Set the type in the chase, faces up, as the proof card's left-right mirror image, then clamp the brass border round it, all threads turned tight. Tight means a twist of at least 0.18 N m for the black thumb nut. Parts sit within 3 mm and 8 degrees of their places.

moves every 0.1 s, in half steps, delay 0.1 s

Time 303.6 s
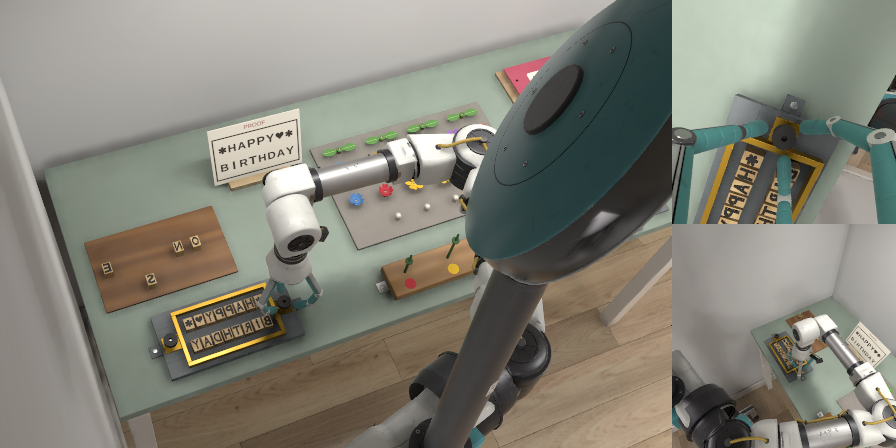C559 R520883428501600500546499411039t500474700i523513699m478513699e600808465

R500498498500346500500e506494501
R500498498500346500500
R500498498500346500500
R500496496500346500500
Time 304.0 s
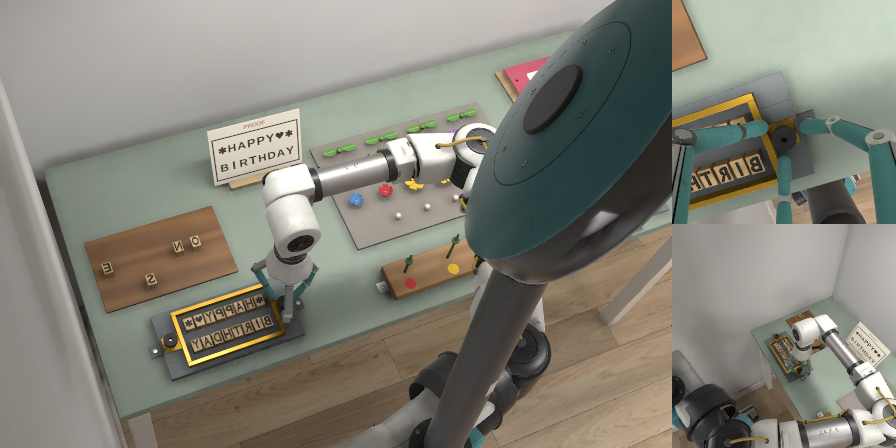C559 R520883428501600500597499477039t500474700i523513700m478513699e599807465

R500498496500346500500e508496501
R500498496498346500500
R500498498498346500500
R500500498498346500500
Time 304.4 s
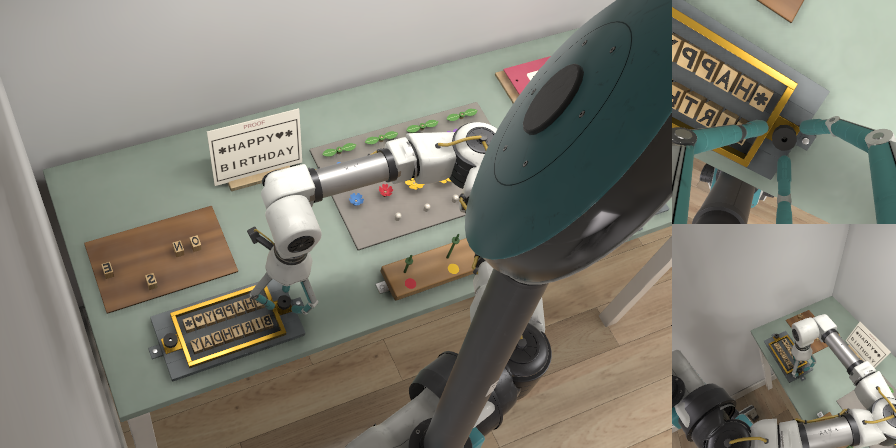C559 R520883428501600500581499559039t500474700i523513700m478513699e599806465

R500500498500346500500e506498501
R500502498500346500500
R500502496500346500500
R500502496500346500500
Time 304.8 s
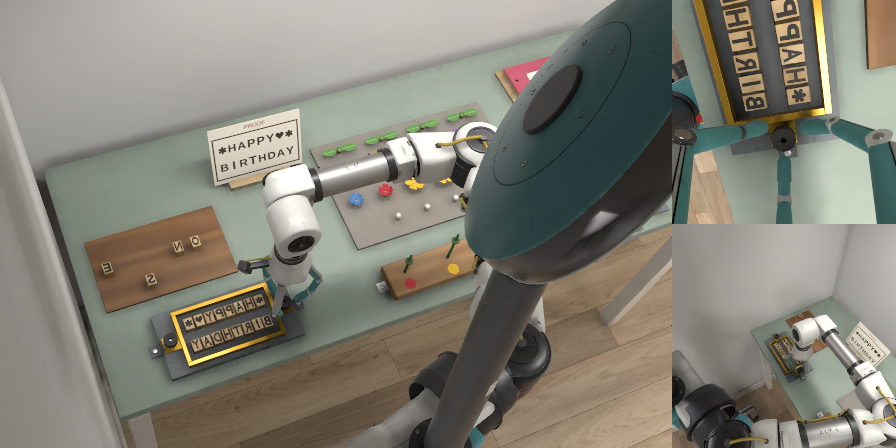C559 R520884428500600500507500600039t500474700i523513700m478513699e599806465

R500500496498346500500e504496500
R500498498500346500500
R500498498500354500500
R500498498500394500500
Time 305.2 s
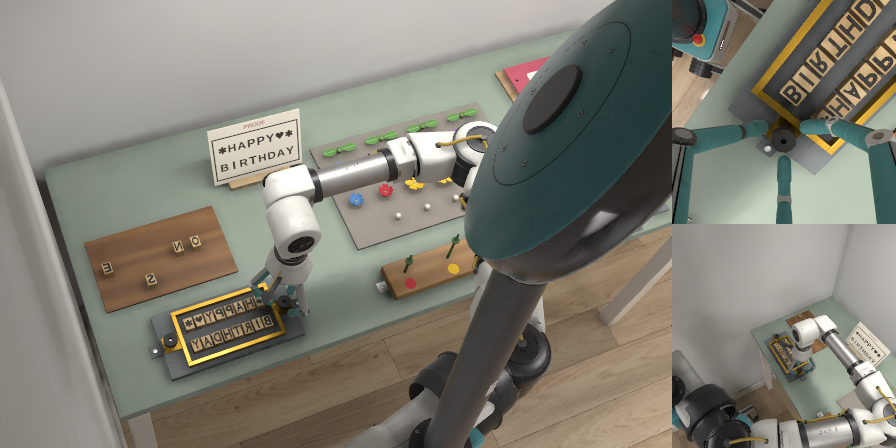C559 R520884428500600500429500571039t500474700i523513700m478513699e600806465

R500498498500440500500
hold
hold
hold
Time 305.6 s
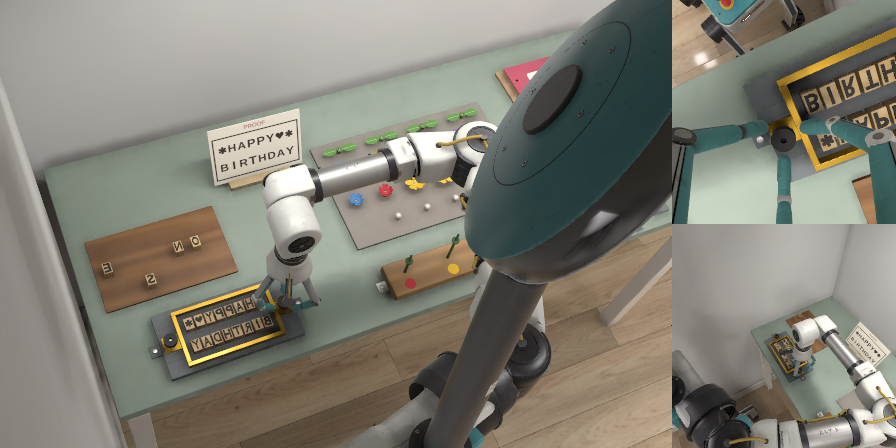C559 R520884428500600500413500550039t500474700i523513700m478513699e600806465

hold
R500498496500504500500t500506500i495497500m504497501
R500500498500508500500t500511500i491495500m509495501
R500500498500508500500t500504499i494497498m505497499
R500500498500506500500t500512496i484491494m515491494
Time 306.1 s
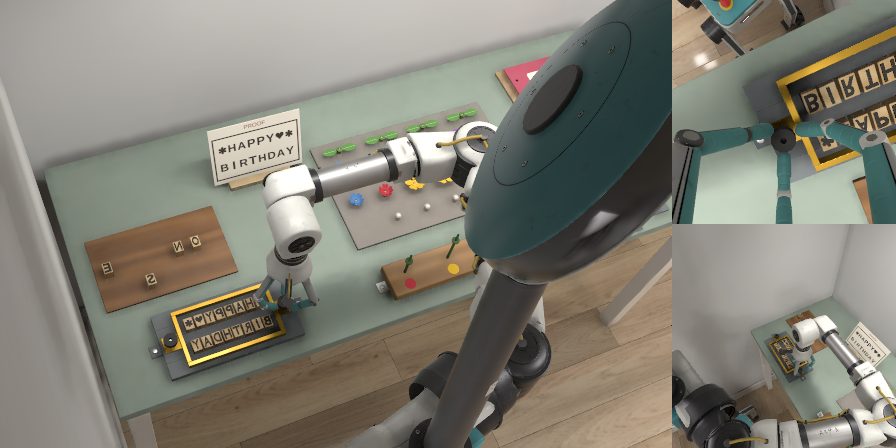C559 R520884428500600500415500553024t500482700i516509699m484509700e600806465

R500498498500504500500t500521492i475486489m524486489
R500498498500504500500t500525491i469482486m529483487
hold
R500496498500504500500t500520493i476484489m524485490
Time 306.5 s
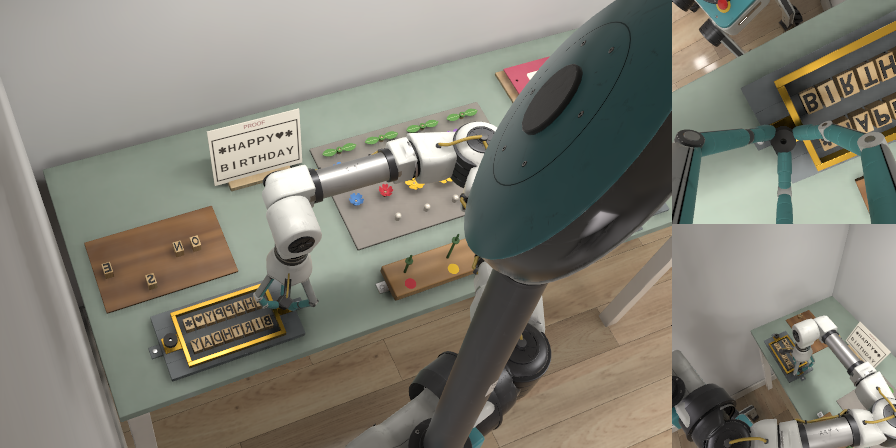C559 R520884428500600500416500554019t500484698i513509698m487509698e600806465

Rt500516495i481487492m518488493
R500496496500510500500
R502496496502544500500
R502498496502586500500i480487492
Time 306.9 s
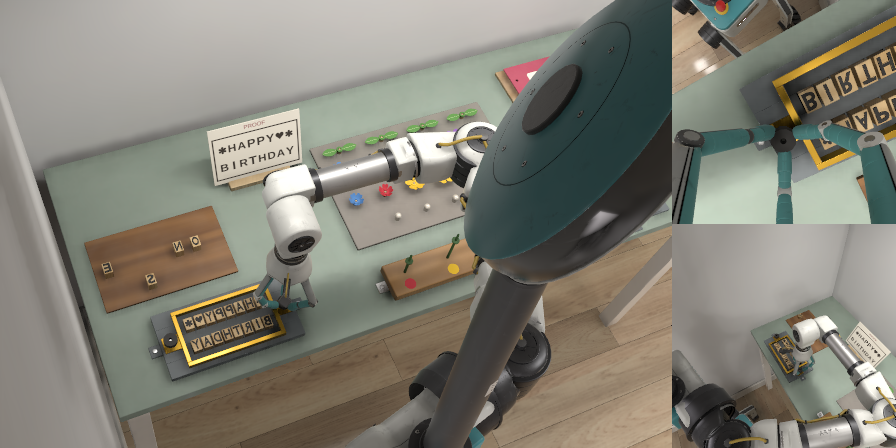C559 R520884428500600500420500561020t500483698i514508698m487509698e600806465

R500498496500622500500e504500500
R500498498500642500500
R500496498500650500500
R500496496500652500500
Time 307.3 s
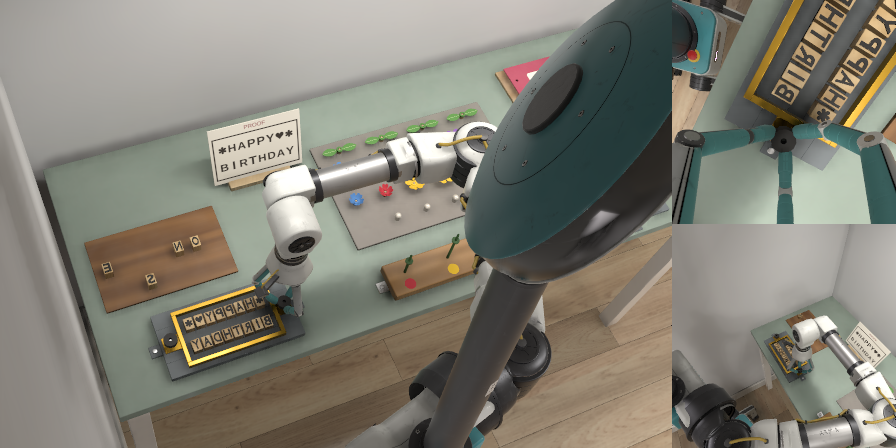C559 R520884428500600500481500598020t500484698i514508699m487509698e600806465

R500498496500652500500e504502500
R500498496502654500500m518486492
R500496496502654500500
R500496496502654500500
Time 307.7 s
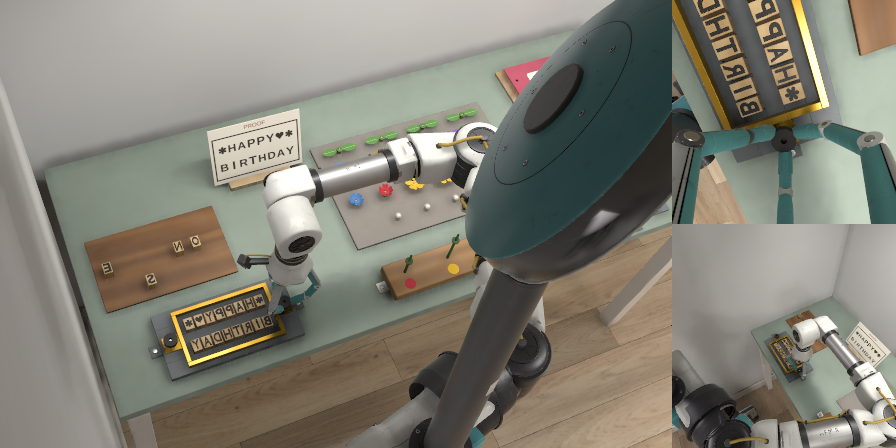C559 R520884428500600500562500579020t500484698i514508699m487509698e600807465

R500496498500654500500
R500496498500650500500t500518494i475486489m520483490e508504501
R500496498500632500500t500515495i478488491m516485492
R498496498500610500500
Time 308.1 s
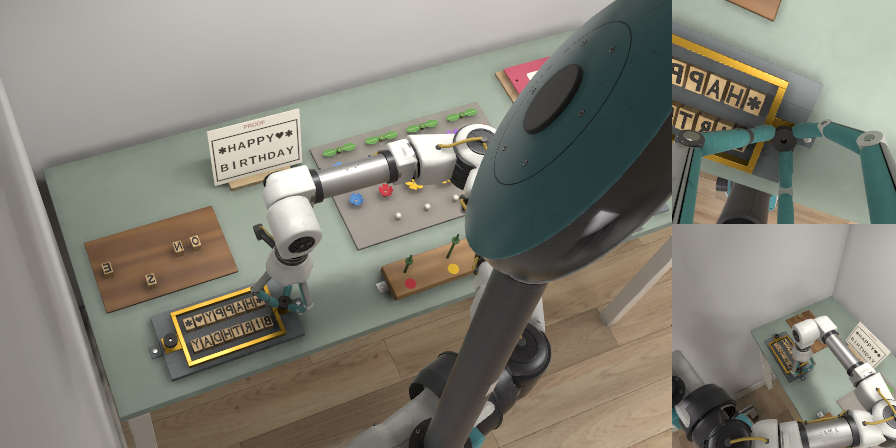C559 R520884428500600500600500508020t500484698i515508699m487510698e600808465

R498496498502594500500
R498496498502586500500t500517494i476488490m517483491
R500496498502582500500t500519493i473487488m520481489
R500496498500582500500t500522492i470485486m523479488
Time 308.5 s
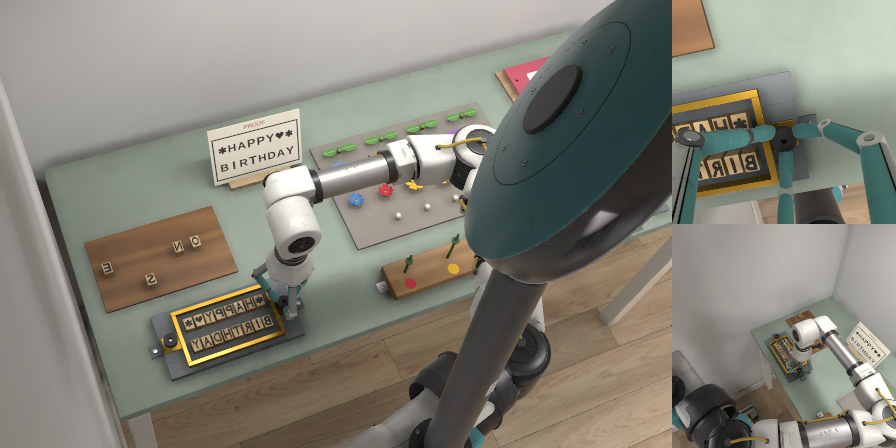C559 R520884428500600500591500458019t500484698i515507699m488510698e600808465

R500496498500582500500t500523492i468485486m524478487e504498500
R500496498500582500500
R500496498500582500500m522476487
R500496498500578500500
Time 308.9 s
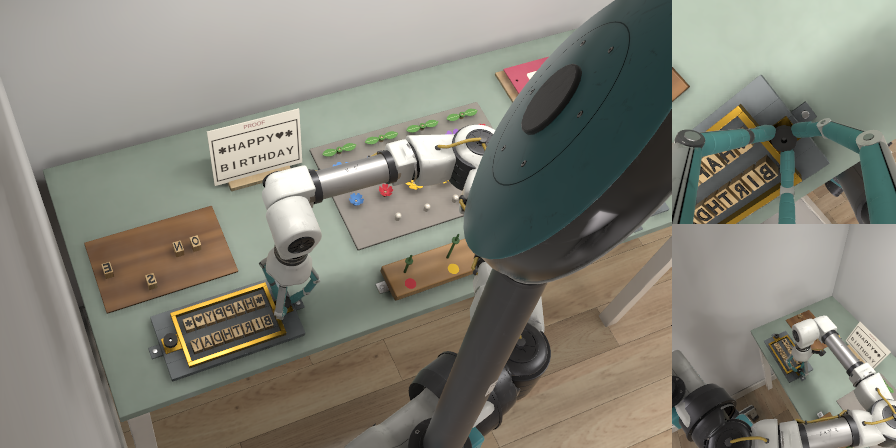C559 R520884428500600500563500423019t500484698i516506699m490511698e600808465

R500496498500558500500i466488485m520475488
Ri465490485m518474488
R502496500502514500500i464491485m517472488
hold
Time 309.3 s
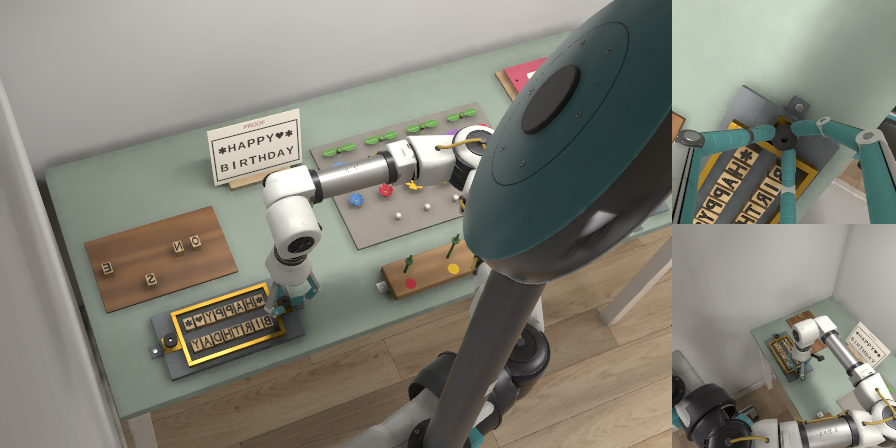C559 R520884428500600500543500410019t500484698i516505699m490511698e600809465

hold
Rt501523492i464491485m517470488
R502496498500514500500
R502496498500536500500t501523492i463492485m516469487
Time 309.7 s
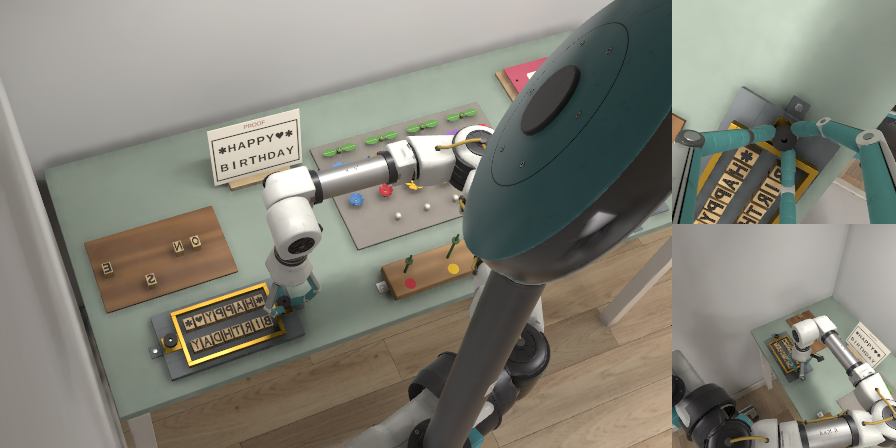C559 R520884428500600500541500409019t500484698i516506699m490511698e600809465

R500496498500546500500
hold
Rt501523492i463494485m516468487
hold
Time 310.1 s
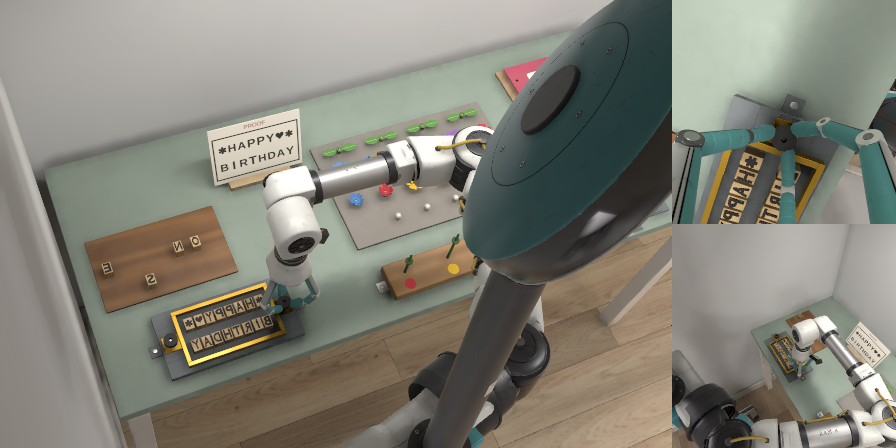C559 R520884428500600500524500403019t500484698i516506699m490511698e600809465

Rt501523492i462494485m515466487
hold
R502496498500506500500t501523491i462495484m515466486
R500496500500518500500t501523491
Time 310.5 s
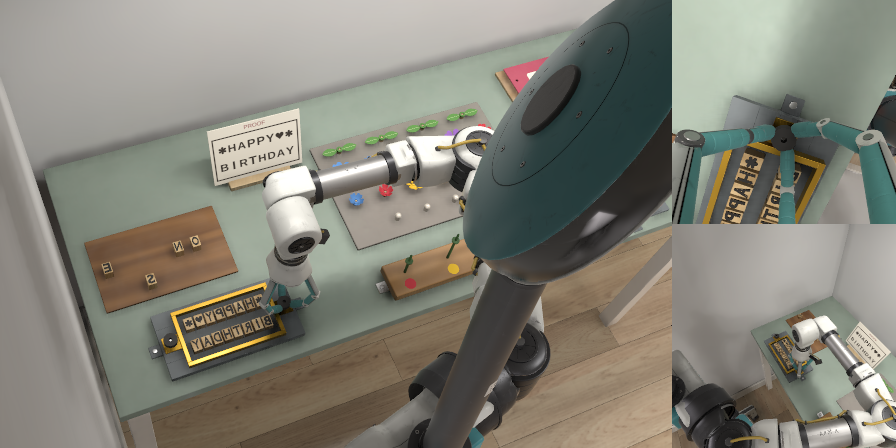C559 R520884428500600500523500403019t500483698i514507699m489510698e600809465

R500496500500532500500t501523492i463494485
R500496500500530500500
Rt501523492i464493485
Rt501523492
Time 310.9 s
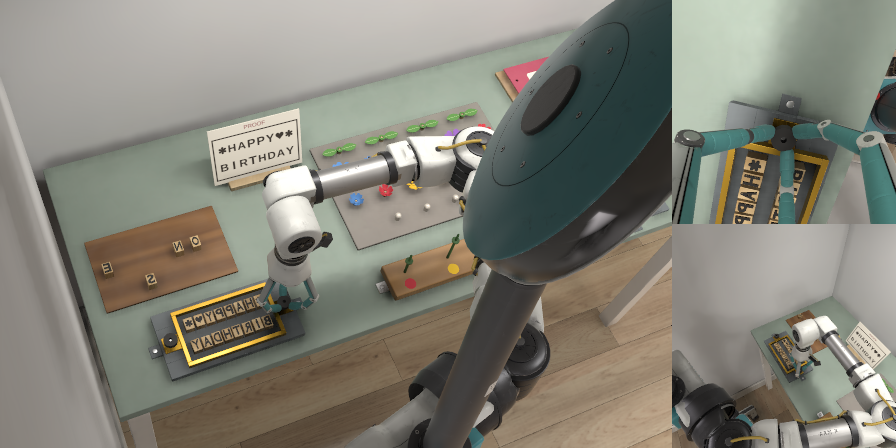C559 R520884428500600500510500401019t500483698i514508699m489510698e600810465

Rt501523492
Rt501523492
Rt501523492
Rt501512497i482495494m511487495
Rt500501500i500500501m500500501
Rt500499500i500501500m499500500
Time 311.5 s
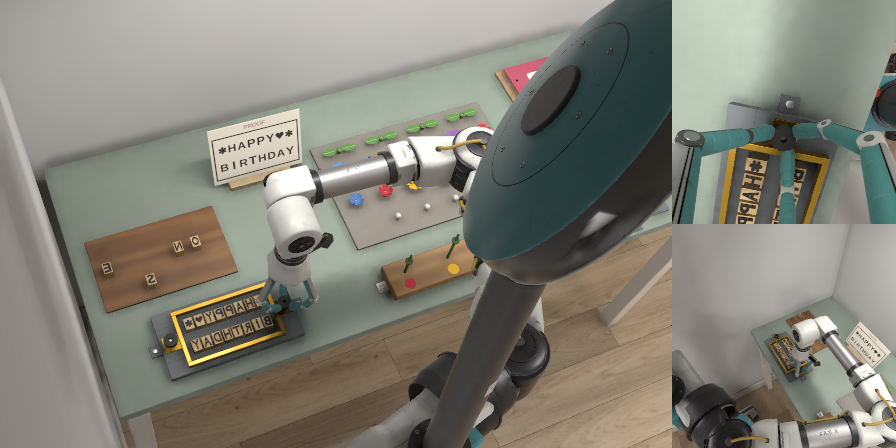C559 R520884428500600500509500400021t500483699i516508699m490513699e600810465

R502498498t500498500i500501500m498499500
Rt500498499i500501499m498499499
Rt500498499i501502499m497499499
Rt500492500i507505500m489501500
Rt500493501m487501500
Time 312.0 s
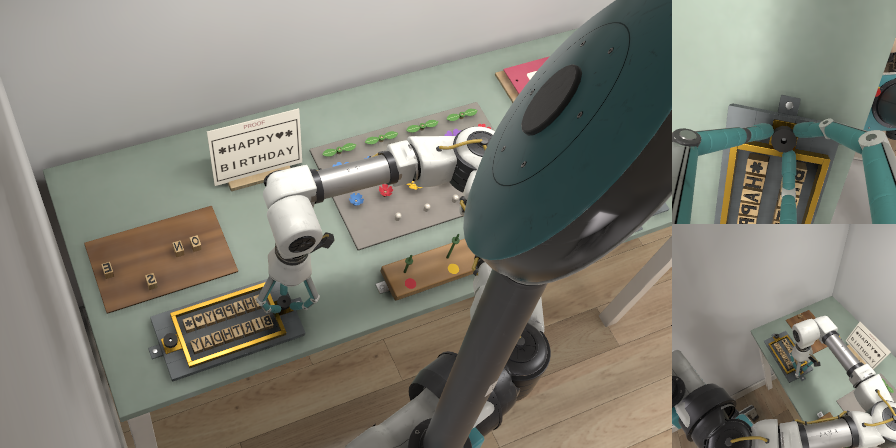C559 R520884428500600500508500400027t500479698i517510699m486513699e600810465

Rt500495501i505503501m492501501
hold
Ri501501500m501500500
R500496496
R500494496
hold
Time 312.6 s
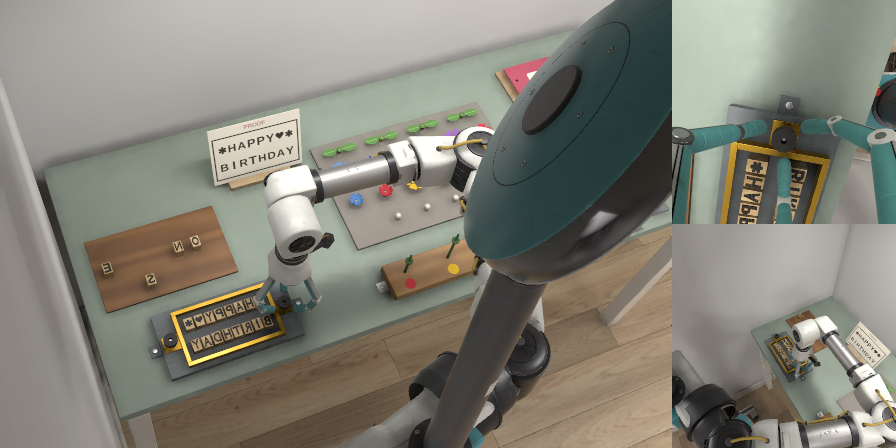C559 R520884428500600500508500400042t500473699i524514699m476514699e600809465

hold
hold
R500484498
R500466498
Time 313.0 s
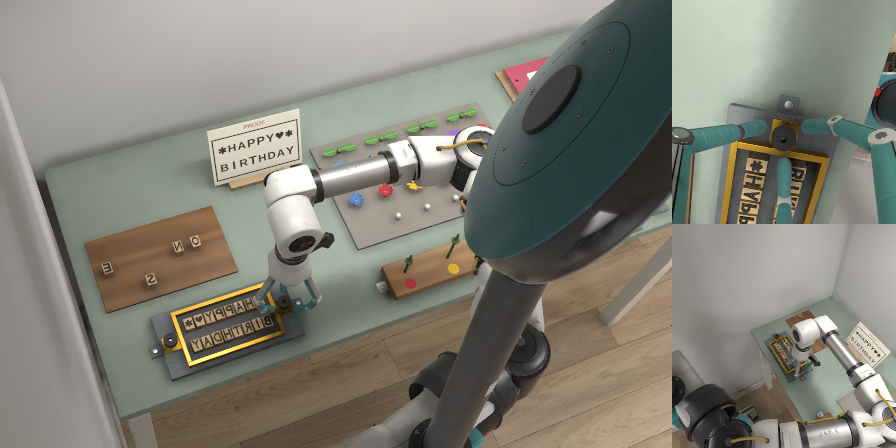C559 R520883428500600500508500400042t500473699i524514699m476514699e600809465

R500442498e502468500
R500422498
R500402496
R500392496
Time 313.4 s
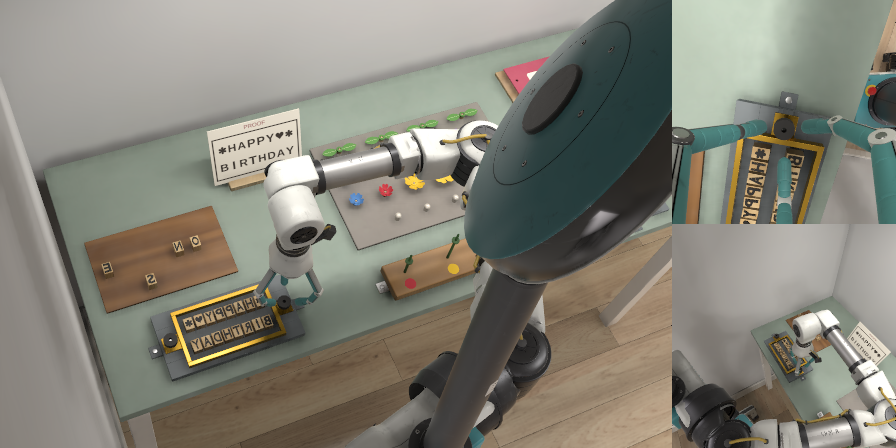C559 R520872428500600500508500400042t500473699i524514699m476514699e600803465

R498394496
R500408496
R500430496
R500450496
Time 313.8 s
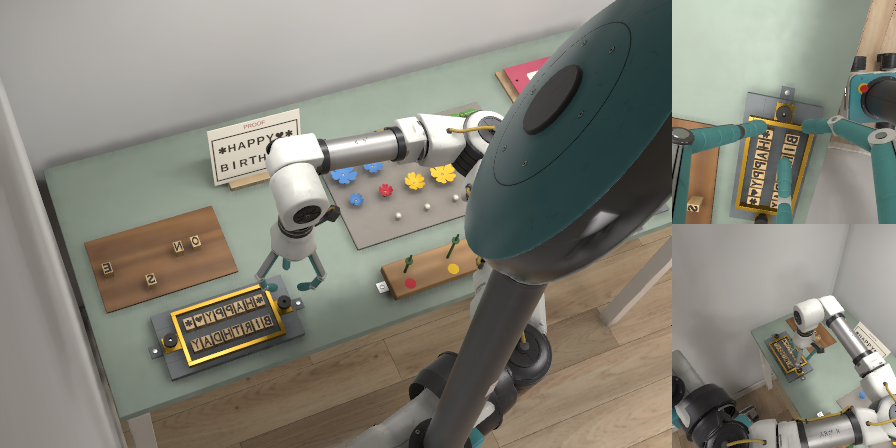C559 R520857428500600500508500400042t500473699i524514699m476514699e599796465

hold
hold
R500494498
hold
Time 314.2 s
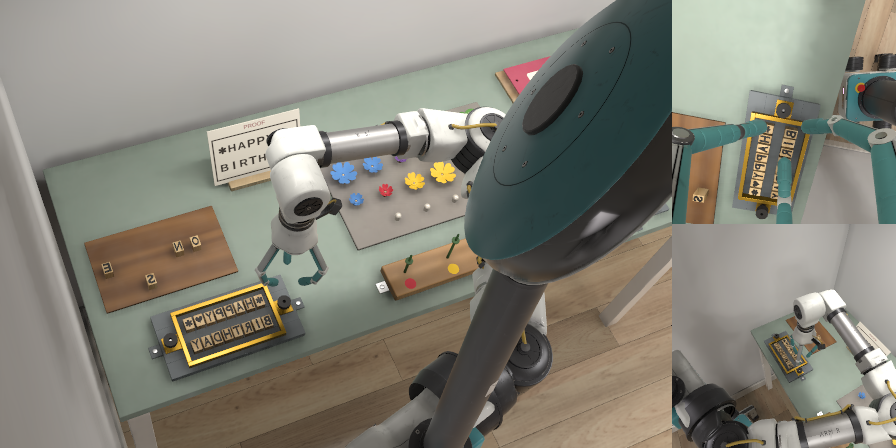C559 R520854428500600500508500400042t500473699i524514699m476514699e599795465

hold
hold
hold
hold
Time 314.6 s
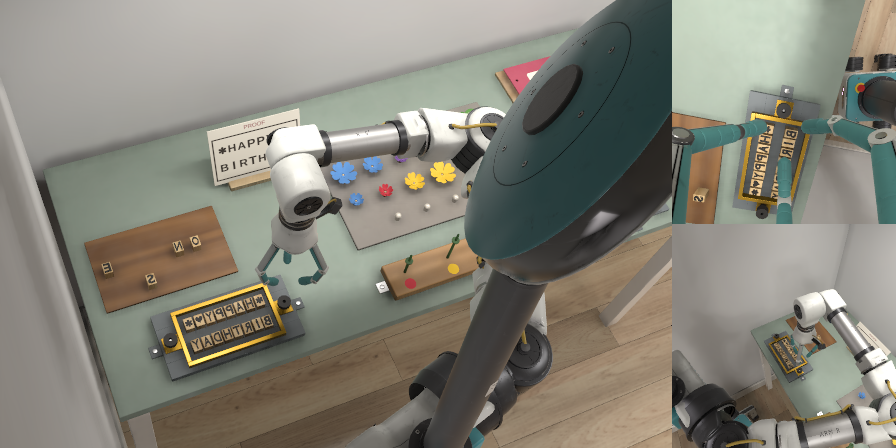C559 R520854428500600500508500400042t500473699i524514699m476514699e599795465

hold
hold
hold
hold
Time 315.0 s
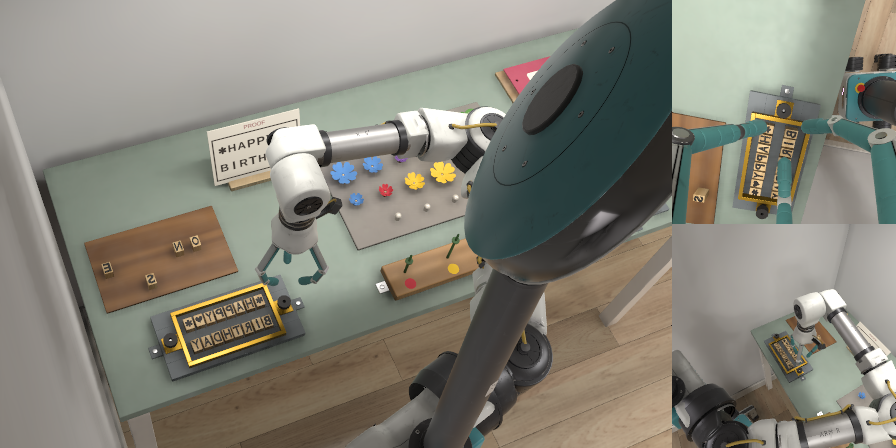C559 R520854428500600500508500400042t500473699i524514699m476514699e599795465

done
